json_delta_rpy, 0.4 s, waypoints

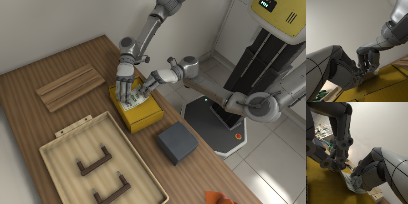R 701 -102 85, 38 52 -76, 44 62 65, 0, tips 18 48 132, 25 57 136, 6 55 135, -12 55 131. L 626 -95 103, 79 -2 -62, -61 -12 -78, 0, tips 17 -42 134, 25 -53 135, 7 -56 135, -11 -50 131. Base. Camera 880 317 751, -33 -44 -83, -85 52 7

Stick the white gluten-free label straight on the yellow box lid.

{"right": {"position": {"x": -19.1, "y": 0.6, "z": -9.4}, "rotation": {"roll": -0.2, "pitch": 0.2, "yaw": 0.0}, "thumb": {"thumb_x": 0.9, "thumb_y": 5.3, "thumb_z": -2.1}, "index": {"index_x": -1.3, "index_y": -8.0, "index_z": -2.9}, "middle": {"middle_x": 0.0, "middle_y": -3.5, "middle_z": -1.5}, "ring": {"ring_x": 0.0, "ring_y": -2.0, "ring_z": 0.0}}, "left": {"position": {"x": 0.3, "y": 0.1, "z": -0.6}, "rotation": {"roll": 0.0, "pitch": 0.3, "yaw": 0.1}, "thumb": {"thumb_x": -5.0, "thumb_y": -12.9, "thumb_z": -4.5}, "index": {"index_x": -0.8, "index_y": 1.5, "index_z": -1.5}, "middle": {"middle_x": -0.7, "middle_y": 3.2, "middle_z": -1.8}, "ring": {"ring_x": 0.0, "ring_y": 1.2, "ring_z": -0.6}}}
